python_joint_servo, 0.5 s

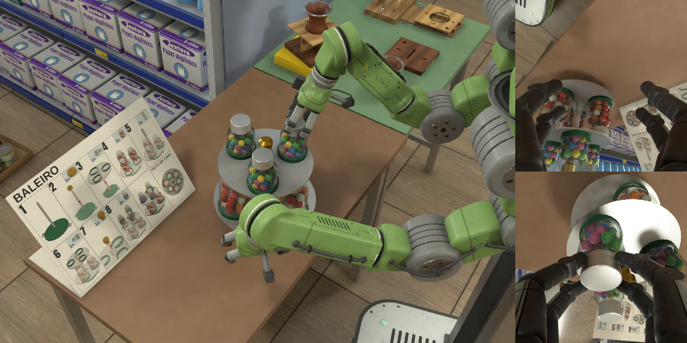R joints -16 -15 54 96 112 153 33, 486 -95 280, 34 4 -94, -11 99 0, 30, tips 19 -23 146, 18 23 146, -18 23 146, -18 -23 146. L joints 19 -24 67 69 158 132 -29, 486 219 203, 22 -38 -90, 86 50 0, 90, tips 18 53 147, 18 -53 147, -18 -53 147, -18 52 147. Torso joints 814. Base. Camera 263 888 1197, 21 -65 -73, -95 -31 0
right.servo_j([-0.279, -0.264, 0.940, 1.671, 1.955, 2.676, 0.573])
right.gripper.move(0.030)
right.move_thumb(0.019, -0.023, 0.146)
right.move_index(0.018, 0.023, 0.146)
right.move_middle(-0.018, 0.023, 0.146)
right.move_ring(-0.018, -0.023, 0.146)
left.servo_j([0.323, -0.427, 1.175, 1.207, 2.752, 2.312, -0.498])
left.gripper.move(0.090)
left.move_thumb(0.018, 0.053, 0.147)
left.move_index(0.018, -0.053, 0.147)
left.move_middle(-0.018, -0.053, 0.147)
left.move_ring(-0.018, 0.052, 0.147)
torso.move(0.814)
base.move(0.000, 0.000, 0.000)

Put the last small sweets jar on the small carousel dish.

right.servo_j([-0.279, -0.269, 0.930, 1.675, 1.983, 2.643, 0.601])
right.gripper.move(0.015)
right.move_thumb(0.018, -0.014, 0.143)
right.move_index(0.019, 0.011, 0.143)
right.move_middle(-0.018, 0.011, 0.143)
right.move_ring(-0.018, -0.010, 0.142)
left.servo_j([0.323, -0.427, 1.176, 1.207, 2.751, 2.314, -0.499])
left.move_ring(-0.018, 0.053, 0.147)
